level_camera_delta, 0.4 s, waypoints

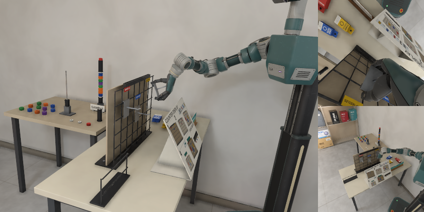R 2 312 1317, -89 39 24, 37 92 -15, 73, tips 16 4 125, 21 95 125, 4 88 125, -13 89 121, -27 89 109. Base. Camera 623, 2 29 96, 100 -7 0

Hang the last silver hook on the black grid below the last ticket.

R501514523507504500485t500514500i499492501m500500500r500498500l500501499 B500500500
